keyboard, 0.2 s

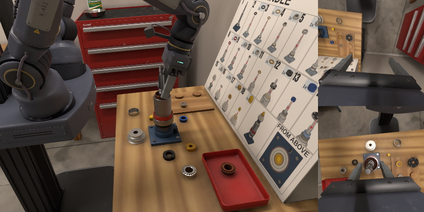R -3 314 612, -36 93 -5, -13 1 99, 54. L -27 140 1022, 0 100 0, -14 0 99, 110. Base. Camera 481, -3 52 86, 100 5 0

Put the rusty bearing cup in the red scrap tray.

R> f4
